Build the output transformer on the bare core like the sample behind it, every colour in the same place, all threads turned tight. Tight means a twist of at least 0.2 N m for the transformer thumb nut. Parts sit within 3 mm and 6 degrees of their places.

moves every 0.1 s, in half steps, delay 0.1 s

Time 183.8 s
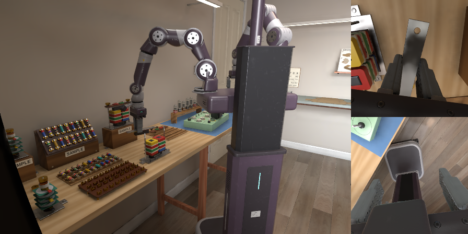C515 R597548606500600500599500516094e618439565 L449589530499600500441500581026e481469528

L556434452502476499500
L569460441499472498500
L572486438499472498500e544482467
Re503502496 L557512449499476498500e523504471
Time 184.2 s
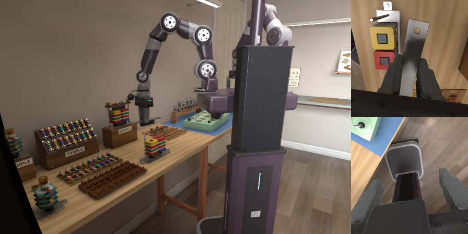C515 R597548606500600500599500516094e618439565 L460575519499600500429499570026e494456522

L543532465499482498500
L522534482
L508526494
L504512498
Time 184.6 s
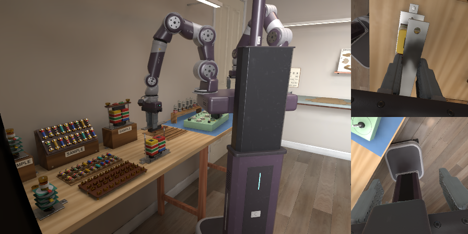C515 R597548606500600500599500516094e618439565 L469581511500600500420500560026e496459517

hold
hold
hold
hold
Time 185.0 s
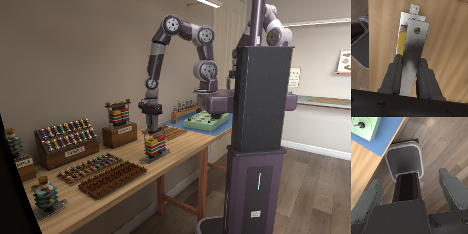C515 R597548606500600500599500516094e618439565 L469583511500600500420500560026e495460517

L501500502
L501504502502498499500
L503506501
L503506501
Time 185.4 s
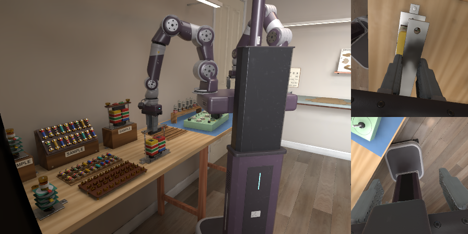C515 R597548606500600500599500516094e618439565 L469584511500600500420500560026e494461516

L503506501
L502508499
L502510499
L502512499
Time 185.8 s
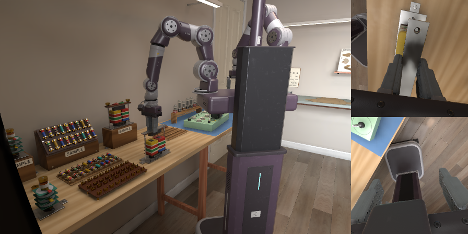C515 R597548606500600500599500516094e618439565 L469586511501600502420500559026e492463516

L502510499
L503492501498500501500
hold
hold
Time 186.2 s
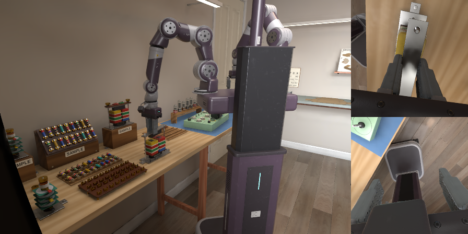C515 R597548606500600500599500516094e618439565 L469587511501600501419500559026e492464516

hold
hold
hold
L503482501500502500500
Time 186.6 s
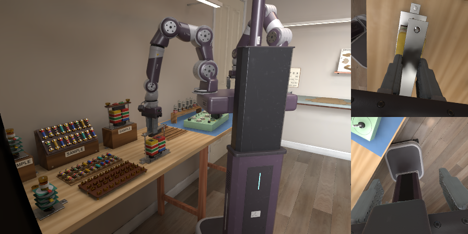C515 R597548606500600500599500516094e618439565 L469587511501600501420500559026e492463516

L503470501
L496470502
L488476504
L478484504
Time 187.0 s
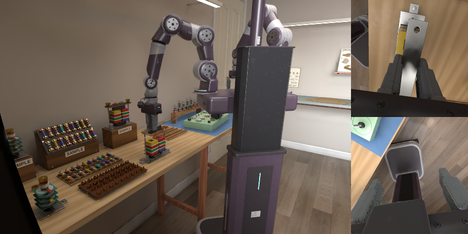C515 R597548606500600500599500516094e618439565 L468582511501600500420500560026e494460517

L470492504
L470496504
L477496503501500502500
L488496504
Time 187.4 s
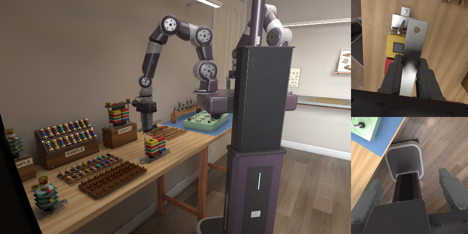C515 R597548606500600500599500516094e618439565 L463581512501600500420501560026e492460518

hold
hold
hold
L512498496
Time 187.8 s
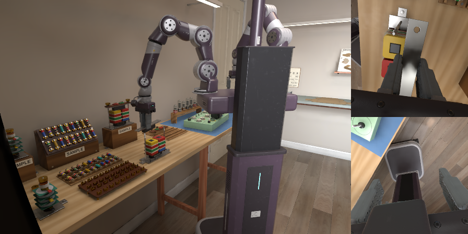C515 R597548606500600500599500516094e618439565 L461581512500600501420500560026e492461518

L524502495
L533504495
L536502496
L531502496499500498500
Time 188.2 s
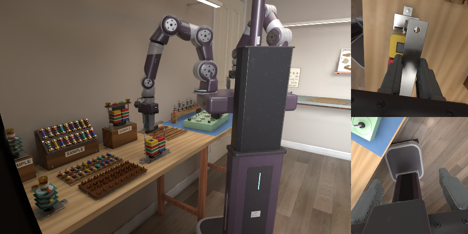C515 R597548606500600500599500516094e618439565 L466583511500600501420499560026e493461517

L522500496
L513498498
hold
L503496501
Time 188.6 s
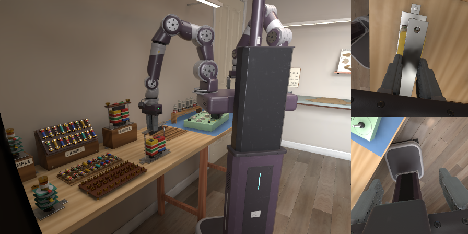C515 R597548606500600500599500516094e618439565 L470583511500600500420500560026e494460516

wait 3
L503498501
L501502502
L501506502
L504508503
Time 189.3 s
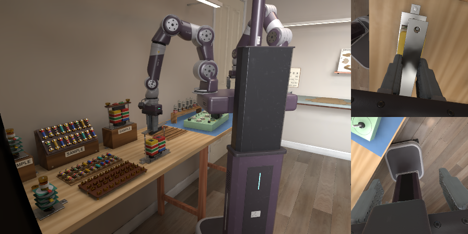C515 R597548606500600500599500516094e618439565 L469584511500600500420500560026e494461516

L504506503
L505504502
L504506500
L505506502
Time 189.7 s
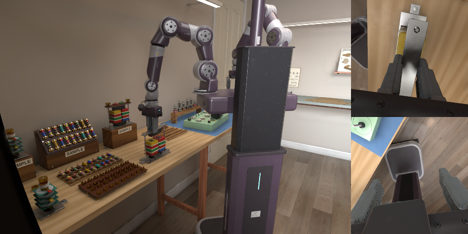C515 R597548606500600500599500516094e618439565 L469586511500600500420500560026e492463516

L504506503
L504506503
L504506503
L504506503
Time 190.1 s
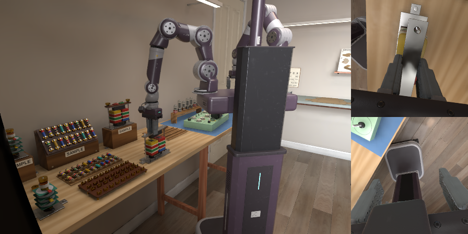C515 R597548606500600500599500516094e618439565 L469589511500600500420500560026e491464516

L504506503
L504506503
L504508503
L504510503504500498500
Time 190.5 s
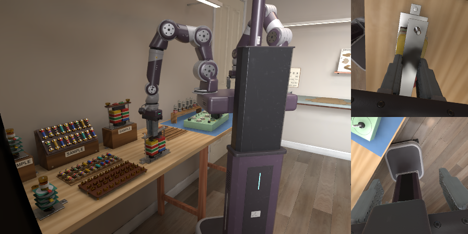C515 R597548606500600500599500516094e618439565 L469590511499600499420500560026e490466516

L503492501502500499500
hold
hold
hold
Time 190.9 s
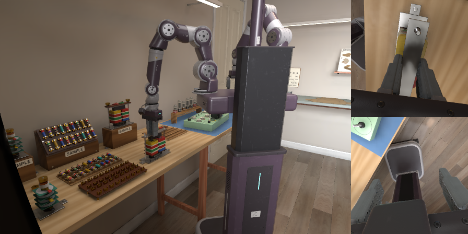C515 R597548606500600500599500516094e618439565 L469590511500600499420500560026e490466516

hold
hold
L503484501502500499500
L503470501
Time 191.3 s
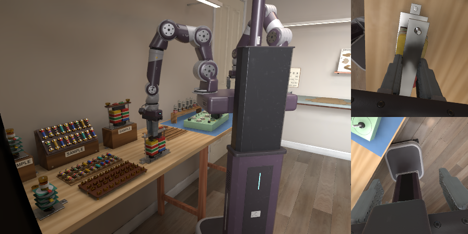C515 R597548606500600500599500516094e618439565 L469590511500600500420500560026e490466516

L503462501
L503462501
L496470502
L486478503
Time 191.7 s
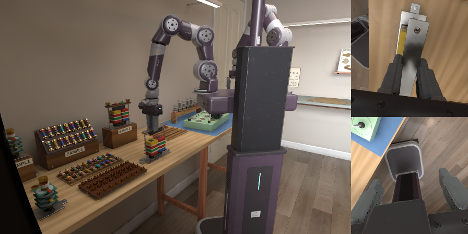C515 R597548606500600500599500516094e618439565 L469583511500600500420500560026e494461516

L477488503
L470494504
L470496504
L478496504
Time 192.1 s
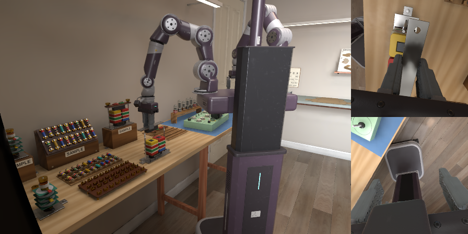C515 R597548606500600500599500516094e618439565 L464581512500600500420500560026e493460517

L488494504
hold
hold
hold
hold
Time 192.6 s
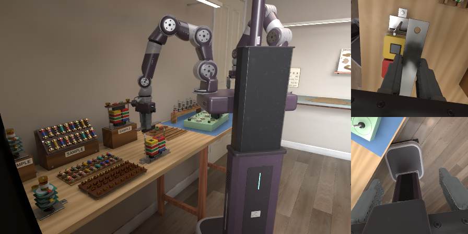C515 R597548606500600500599500516094e618439565 L461581512500600500420500560026e492461518

L513498498
L523502497
L531502496
L533502495
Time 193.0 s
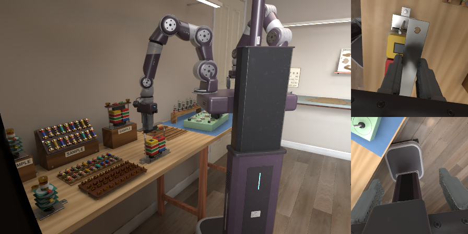C515 R597548606500600500599500516094e618439565 L464582512500600500420500560026e492461517

L529502495
L523500497
L513498498
hold
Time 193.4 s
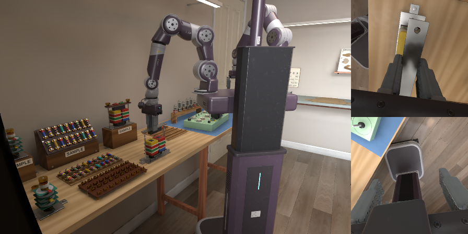C515 R597548606500600500599500516094e618439565 L469583511500600500420500560026e494460516

hold
hold
L503498501
L503502501
L503504501
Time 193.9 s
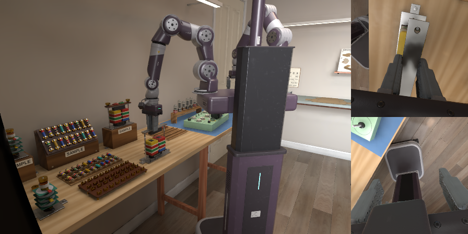C515 R597548606500600500599500516094e618439565 L469584511500600500420500560026e494461516

L503504501
L503504501
L503506501
L503506501
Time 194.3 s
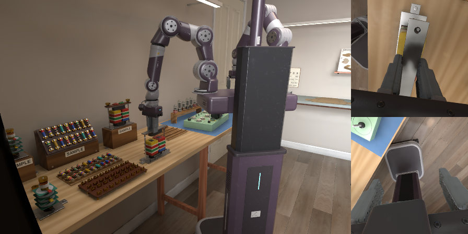C515 R597548606500600500599500516094e618439565 L470586511500600500420500560026e493462516

L503506501
L503506501
L503506501
L503504501
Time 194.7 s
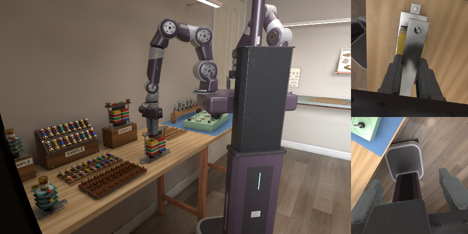C515 R597548606500600500599500516094e618439565 L470588511500600500420500560026e491464516

L503504501
L503506501
L501506502
L501506502
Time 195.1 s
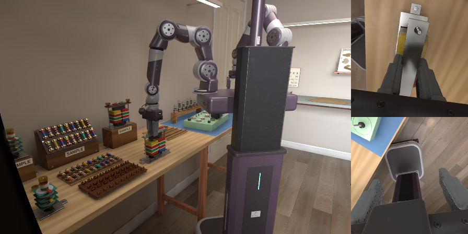C515 R597548606500600500599500516094e618439565 L470591511500600500420500560026e490466515

L503506501
hold
L503500501
L503496501
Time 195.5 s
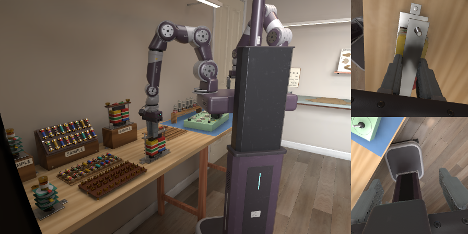C515 R597548606500600500599500516094e618439565 L469592511499600500420500560026e489467515

hold
hold
hold
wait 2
L503498501500500500518
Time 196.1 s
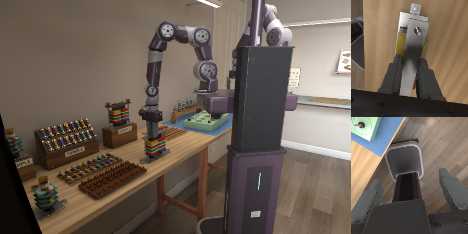C515 R597548606500600500599500516094e618439565 L469592511500600500420500560026e489467515

hold
hold
hold
L502490499
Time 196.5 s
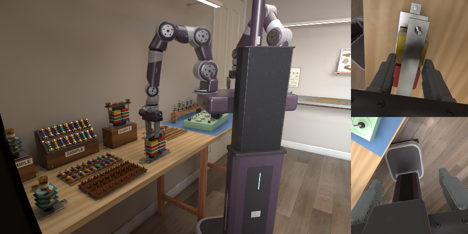C515 R597548606500600500599500516094e618439565 L470592511500600500420500560044e489467515

L502476499499500498500
L503460505
L503446514
L502452535
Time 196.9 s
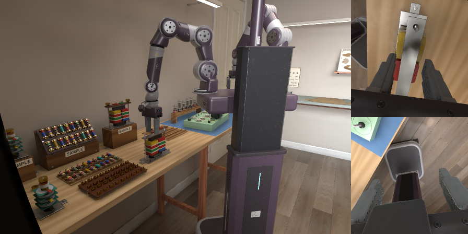C515 R597548606500600500599500516094e618439565 L470586512500600499420501560044e491463516

L500472563
L499496583502498499496
L498512595
L498520599
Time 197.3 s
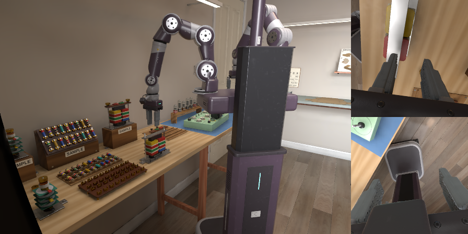C515 R597548606500600500599500516094e618439565 L469581526501600499420501560040e495458525

L499524601
L499526601
L500526603
L498526604
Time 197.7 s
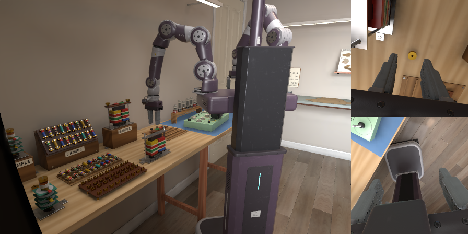C515 R597548606500600500599500516094e618439565 L468587548501600499420501559040e492463539

L497528602
L499528601
L499526601
L497526602
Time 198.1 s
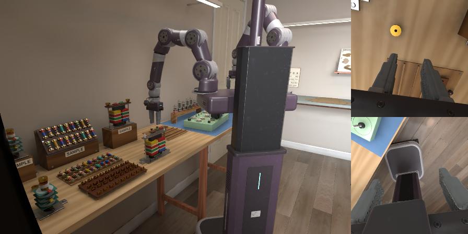C515 R597548606500600500599500516094e618439565 L468593571501600499420501559040e490470554

L499528601
L499526601
L499526601
L498530599
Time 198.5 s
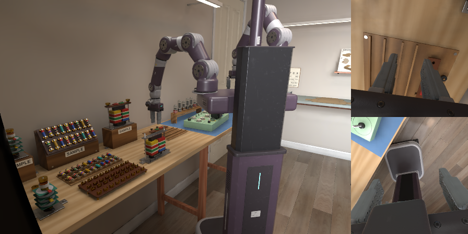C515 R597548606500600500599500516094e618439565 L467599593501600499420501559040e491478568

L499534597
L500540585
L501550564
L501550542
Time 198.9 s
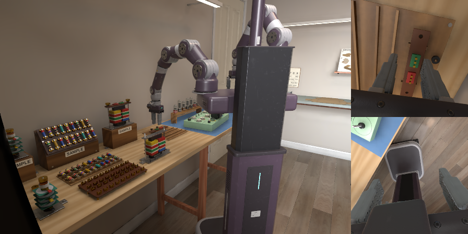C515 R597548606500600500599500516094e618439565 L466607613501600499420501560040e492491580

L500538522
L502522508
L503508501
hold
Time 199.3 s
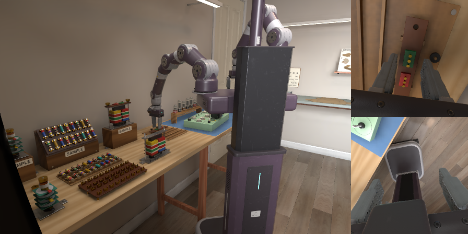C515 R597548606500600500599500516094e618439564 L466614617501600500420501559040e492501584

hold
hold
L502502499
L501506497501502502500
L501508497
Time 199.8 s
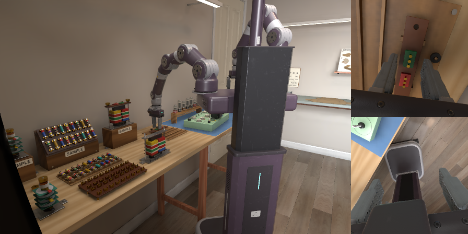C515 R597548606500600500599500516094e618439565 L466615617501600500420501559040e492501584

L503508496
L504508498
L504508498
L502508499
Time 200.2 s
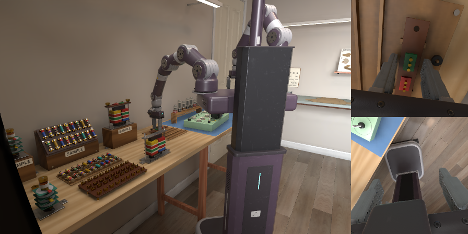C515 R597548606500600500599500516094e618439565 L467617617500600500420500560040e492503584

L502506499
L501504497
L501502497
hold
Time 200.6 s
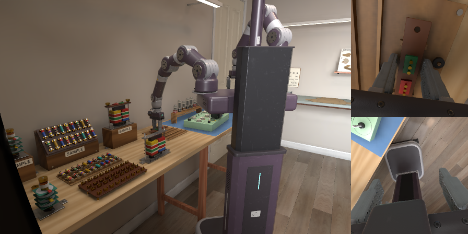C515 R597548606500600500599500516094e618439565 L467619617500600500420500560040e491505584

hold
L502496499500500500481
hold
L502498499
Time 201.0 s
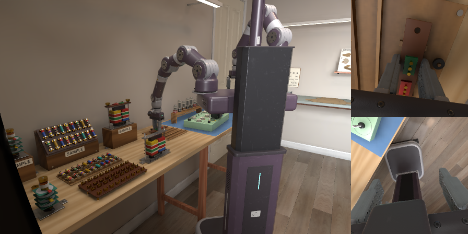C515 R597548606500600500599500516094e618439565 L466619617500600500420500560031e491505584

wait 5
L503498496
hold
hold
hold
L502480499
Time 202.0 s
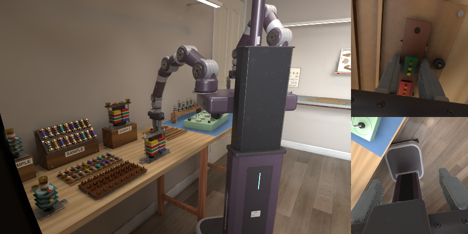C515 R597548606500600500599500516094e618439565 L467619616500600500420500560031e491505584

L503462496500498500500
L505448482500486500500
L507440465500470500500
L506446445500452500500
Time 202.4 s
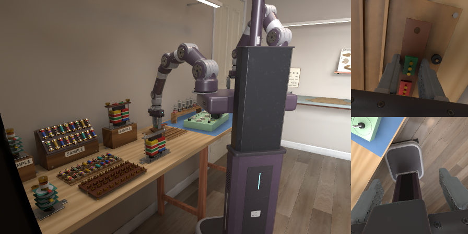C515 R597548606500600500599500516094e618439564 L467613615500600500417500556031e492498583

L509458428498436501500
L509466420499428498500
L510466417499426498500
L510466417497424499500
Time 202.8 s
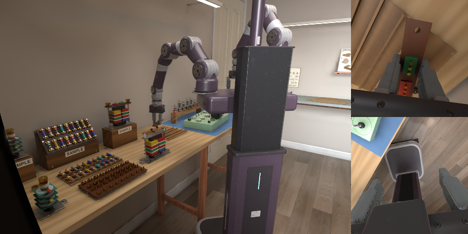C515 R597548606500600500599500516094e618439565 L468603601499600501401499516031e492485575

L509466415498424501500
L509466415500426500500
L510466417499426498500
L510466417499424498500
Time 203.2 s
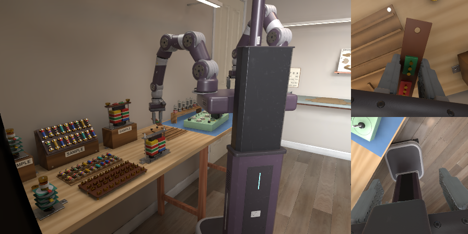C515 R597548606500600500599500516094e618439565 L469596583499600501408499460031e492474564

L510468417498424501500
L510468417498424501500
L510466417499424498500
L510466417499424498500
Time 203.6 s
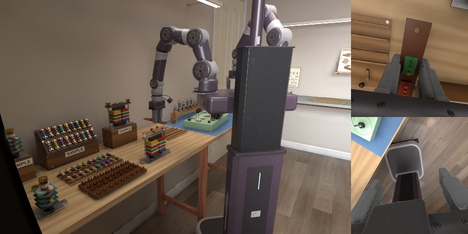C515 R597548606500600500599500516094e618439565 L471589566499600501444500417031e493466552

L510466417500424500500
L510470417498424501500e519472444
L510474417497424499500e518478446
L508480418499426498500e514482448
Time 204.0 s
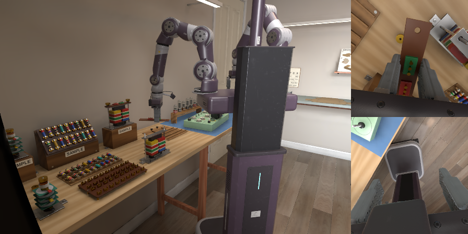C515 R597548606500600500599500516094e618440565 L473582548499600501498501400031e496459540

L508486418500426500500e513488449
L508492418498426501500
L508496422497428499500
L507500434497438499500
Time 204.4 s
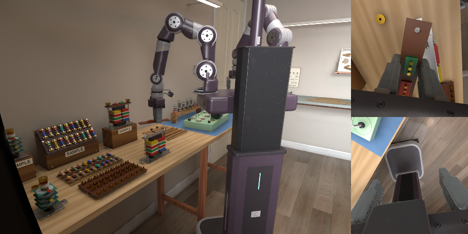C515 R597548606500600500599500516094e618440565 L474579530499600501552501414031e499456528

L505504448497452499500
L505514469498472501500
L504520485500486500500
L502514495
